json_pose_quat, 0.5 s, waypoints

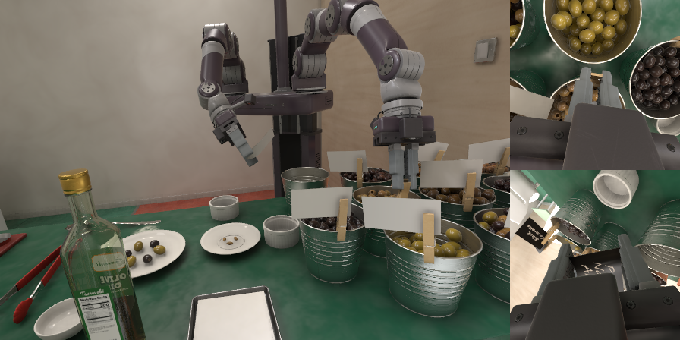R 517 247 204, 17 71 -69, -73 -38 -57, 55. L 496 602 181, 32 16 -93, 53 -85 3, 12. Camera 1052 690 376, -75 -60 -29, -61 79 -7
{"right": {"position": [0.517, 0.247, 0.204], "rotation": [0.385, -0.826, 0.402, 0.087], "gripper": 0.055}, "left": {"position": [0.496, 0.602, 0.181], "rotation": [0.033, -0.945, -0.272, -0.178], "gripper": 0.012}}

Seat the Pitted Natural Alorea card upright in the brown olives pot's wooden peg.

{"right": {"gripper": 0.054}, "left": {"position": [0.494, 0.600, 0.177], "rotation": [0.039, -0.942, -0.271, -0.195], "gripper": 0.000}}
